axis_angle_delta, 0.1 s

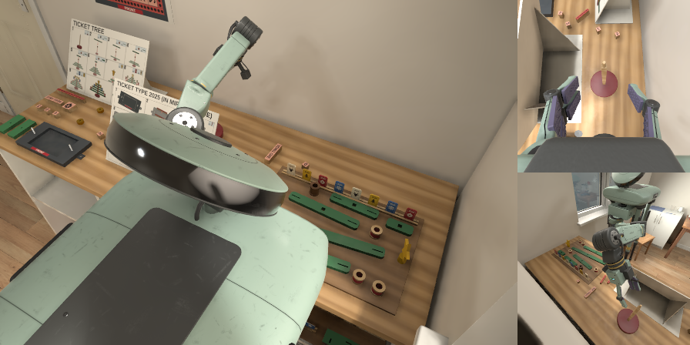R 763 423 263, 0 56 -83, 100 -1 -1, 80. Base. Camera -133 -242 986, 60 33 -73, 48 -88 0

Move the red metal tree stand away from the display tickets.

position: -0.5 1.0 -0.4; rotation: 0.64 -0.09 0.76 1.5
base: 0.0 0.0 0.0
